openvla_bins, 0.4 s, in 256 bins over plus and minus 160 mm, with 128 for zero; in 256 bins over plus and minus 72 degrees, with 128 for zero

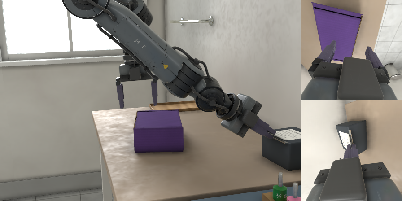R 305 83 954, 81 47 35, -51 86 1, 3. L -38 6 1147, 8 98 20, -100 8 2, 94. Base. Camera 1182, -3 -98 -21

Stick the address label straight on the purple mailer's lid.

128 128 128 128 128 128 0 128 128 128 128 128 128 255 128 128 128
